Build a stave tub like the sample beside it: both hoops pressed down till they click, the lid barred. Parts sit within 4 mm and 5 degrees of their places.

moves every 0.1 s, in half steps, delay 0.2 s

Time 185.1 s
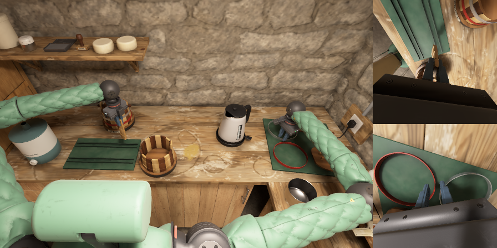C544 R635721451500600500464500593026e641657324 L408686445500600500554500584008e299628380

L568498427498584500500e539508536
L563512433500582500500e541518539
L555528444500574498500e539526538
L545546458498546498500e535528536
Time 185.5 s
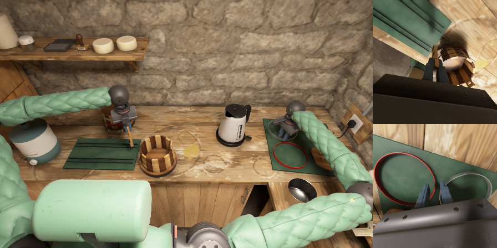C544 R635721451500600500464500593026e641657324 L422684431499600500594501534008e304627385

L535556473e533528533
L520554487500502500500e526528528
L511542494e519524521
L505524497
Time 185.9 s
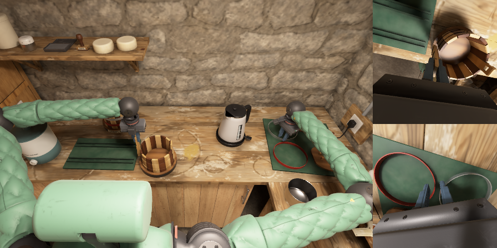C544 R634721451500600500464500593026e641657324 L434695422500600500600500500008e310632391

L501512496
L498502498
hold
hold
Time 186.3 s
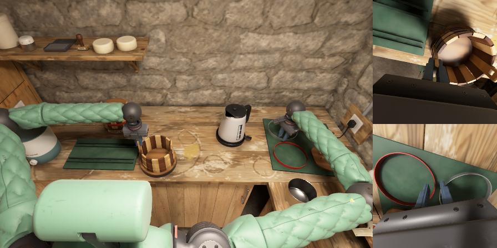C544 R634721451500600500464500593026e641657324 L435700422500600500600500499008e312635393

L500500498
L502502498
L504502499
L504502499
L503504496
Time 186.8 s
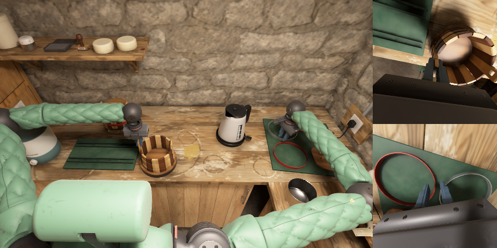C544 R635721451500600500464500593026e641657324 L435701422500600500600500500008e312635394

L501506496
L498508498
L498506498
L498506498
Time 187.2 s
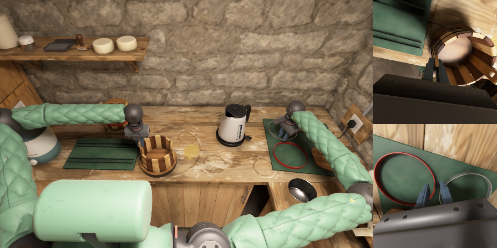C544 R635721451500600500464500593026e641657324 L436702422500600500600500500008e313636394

L498506498
L498508498
L498508500502498498500
L498504500
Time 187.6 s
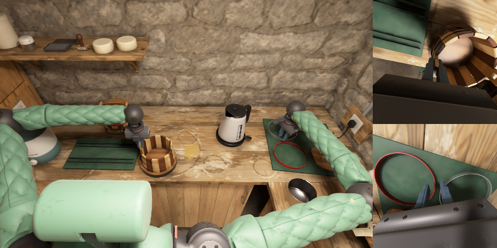C544 R634721451500600500464500593026e641657324 L436704422500600500600500500008e313637395

L498500500
hold
hold
L498498498500500500500
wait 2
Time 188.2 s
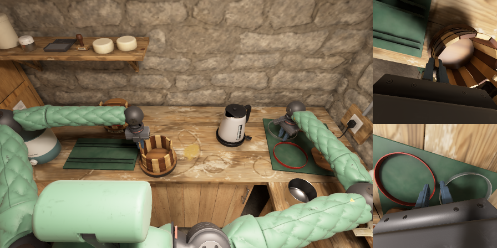C544 R635721451500600500464500593026e641657324 L436705422500600500600500501008e313638395

hold
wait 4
L498498498500500500514
hold
hold
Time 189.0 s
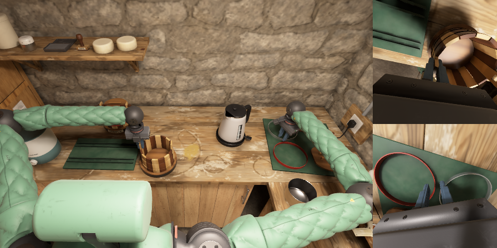C544 R635721451500600500464500593026e641657324 L436705422500600500600500501008e313638395

hold
hold
hold
hold
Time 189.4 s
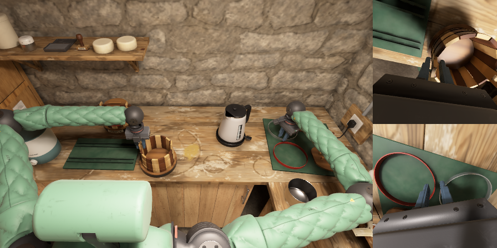C544 R635721451500600500464500593026e641657324 L436706422500600500600500501022e313638395

R499514496500502502496 L498468498
R499532496500504502492 L496440497502498498503
R501540496500504500500 L499428496502482498500e507466495
R499538496 L502428490500462500507e513458496
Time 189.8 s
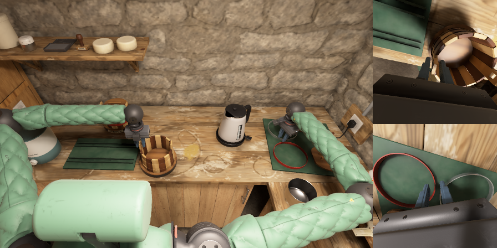C544 R634723451500600500464500593026e641657324 L436703422500600500600500501022e313637395

R498526498 L507448479500438500500e520460499
R498518498500500500482 L513472468500418500506e520464501
R498506498 L517486458500408500500e524466504
L519494452500408500505e526466504
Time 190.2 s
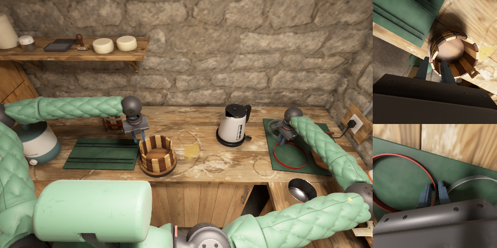C544 R635732451500600500466500594007e641658325 L438689419500600501593500536035e314628392

L522498449500406500500e528464504
L522498449498406500505e530466505
L522498449498408498500e530460501
L522498449500406498506
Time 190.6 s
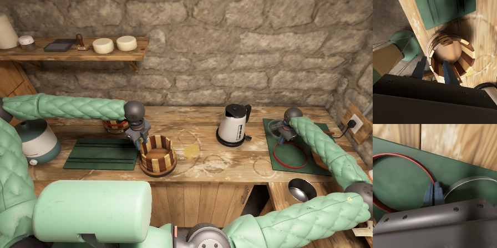C544 R635732451500600500466500594002e641658325 L442688411500600501556500583040e318619391

L522496449500408500500
L522498451500408500505e538456500
L520498450500408500500e539448494
L520496448500408500505e542448492
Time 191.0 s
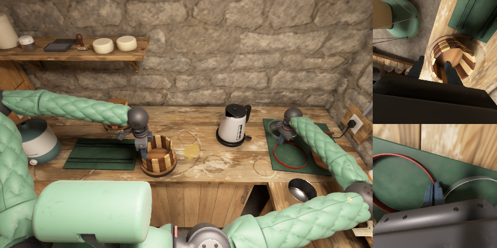C544 R635732451500600500466500594002e641658325 L448688399500600500482500598056e323609390

L522498449498406498500e544450493
L522498451498406498506e546448491
L519500454500410500500e550446488
L517504458500412500500e551450486
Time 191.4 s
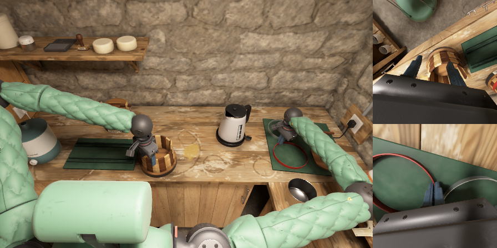C544 R635732451500600500466500594002e641658325 L453688388500600500423500563067e332597387

L510510473500430498500e538466492
L504514486500450498500e527482498
L499512494500470500500
L496506497500486500503
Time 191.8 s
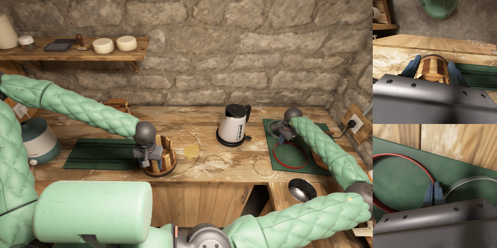C544 R635732451500600500466500594002e641658325 L457690381500600501401500511067e340585383

L498500498500494500500
hold
hold
hold
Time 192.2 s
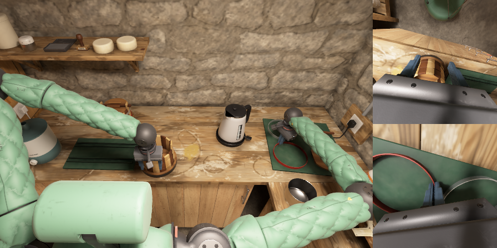C544 R635732451500600500466500594002e641658325 L457692381500600500400500500070e342583382

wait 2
R498470498
R498436498
R497398495500504500500
R497370495500506500500
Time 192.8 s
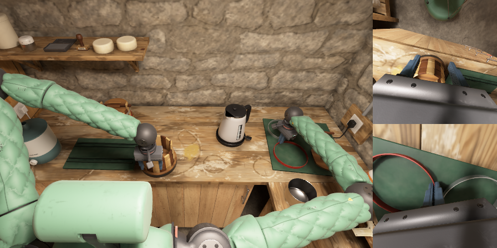C544 R635730451500600500466500594002e641658325 L457692381500600500400500500070e342583382

R494356497500506500500
R490356498500506500500
R470366497498506500500e490462527
R448374498498506500500e488456526
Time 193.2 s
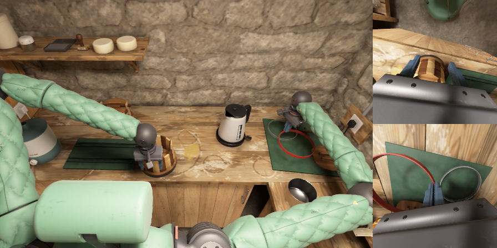C544 R634702451499600501470499595002e641656324 L457692381500600500400500500070e342583382

R414398495498506498500
R385426495500506498500
R369458494500506500500
R361482493500506502500
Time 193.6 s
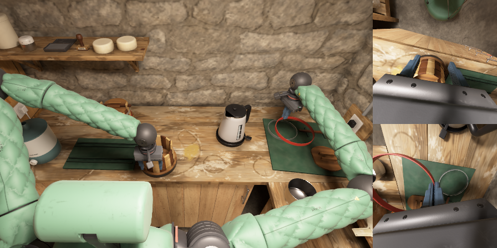C544 R621678450500600500475500597002e639649327 L457692381500600500400500500070e342583382

R361496493498506502500e484472540
R357498494498506502500e479462547
R355496494500506500500
R355498494500504500500
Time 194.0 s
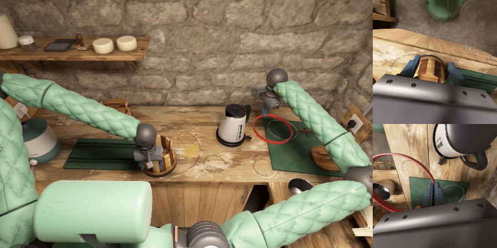C544 R592675449500600500480500598002e637645332 L457692381500600500400500500070e342583382

R359498495500504502500e468464562
R359498493500506502500e464460565
R357496494500506502500e457458572
R359498495500504502500e452460576
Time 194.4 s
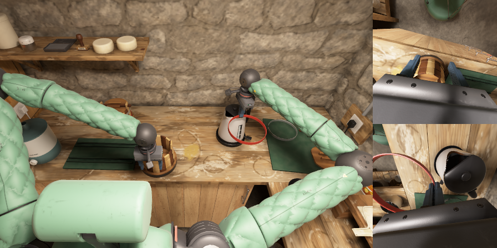C544 R561675448500600500484500599002e632637342 L457692381500600500400500500070e342583382

R359498495500504500500e445460579
R357498494500506500500e437458583
R359498495e433460583
R358496492500504502500e426460584
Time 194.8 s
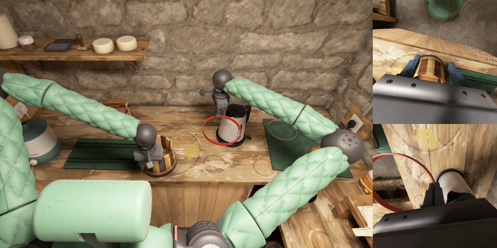C544 R531674447500600501488499599002e622628357 L457692381500600500400500500070e343583383

R358496492500506502500e420460583
R359498495500506502500e412464584
R361498495500506502500e404468582
R359498495e401470580 L498498498
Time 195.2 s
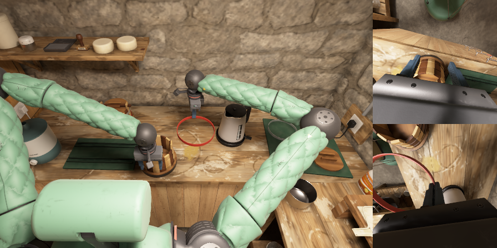C544 R501674446500600500492500600002e607618373 L457692381500600500400500500070e343583383

R359500495500504500500e395474579
R363510495500506500500e393482575 L498498502
R389536495500506502500e409500565 L499498522
R422558496500506502500 L499498544
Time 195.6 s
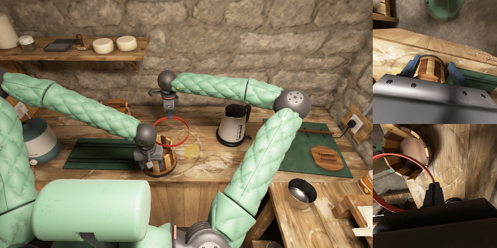C544 R471675445500600500496500600002e587609388 L456692381500600500400500500070e343583383

R460560498 L500498551
R484552498 L501498547
R497534495 L501496531
R501516496500502500500 L500496512
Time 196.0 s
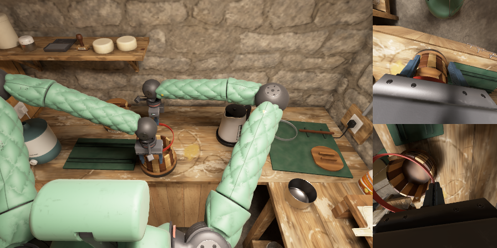C544 R457687445500600500500500600002e573610398 L456692391500600500400500500070e342585384

L500496502
hold
hold
hold
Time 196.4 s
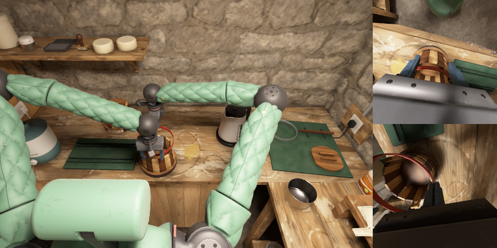C544 R457691445500600500501500600002e573612399 L457692394500600500400500500070e341587385

hold
hold
R499498496
hold
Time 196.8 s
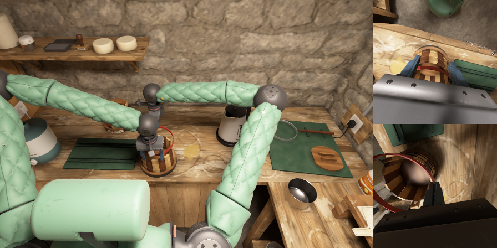C544 R457691445500600500501500600002e572612399 L456692394500600500400500500070e341587385

R501498496
hold
hold
hold
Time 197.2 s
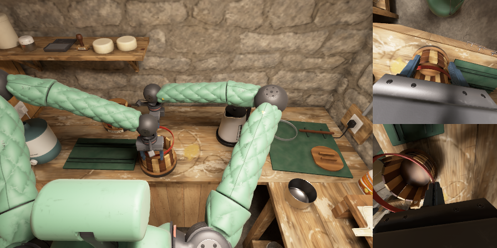C544 R457691445500600500501500600002e573613399 L457692394500600500400500500070e342587385

R495500495 L498512500504500499500e503506507
R493502493 L497522504509500497500e507504507
R495502493 L497516506509500497500e503508507
R497500493 L497506506
R497508493 L497512506
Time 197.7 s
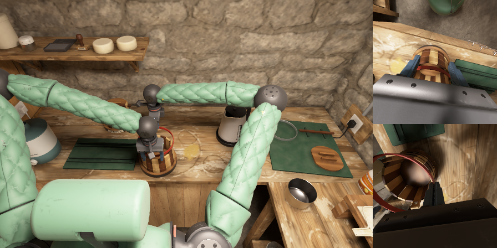C544 R456692444500600500501500600002e573613400 L456695395500600503400500500070e343586385

R497516495e492512511 L497518506500500502500
R499522496e492514511 L497522506
R499520494498500502500e494516511 L497520504
R498512490e497516510 L499512506
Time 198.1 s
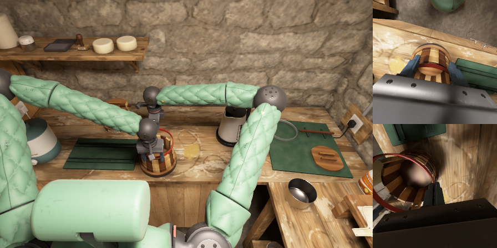C544 R456693443500600500501500600002e572613400 L456697396501600505400501500070e343588387

R498502488 L498502510
R496498483 L498496512
R497498479 L500494514
L500494516
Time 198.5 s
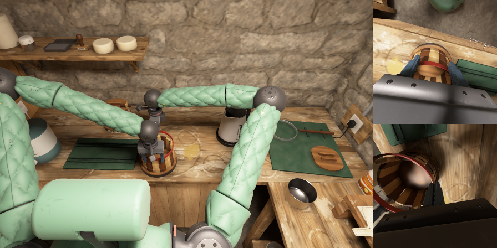C544 R456697443499600501501499600002e573614400 L456702398500600504400500500070e344589388

R497500479494498499510 L500494516504500499500
R497500479494498499508 L500494516
R497500481
hold
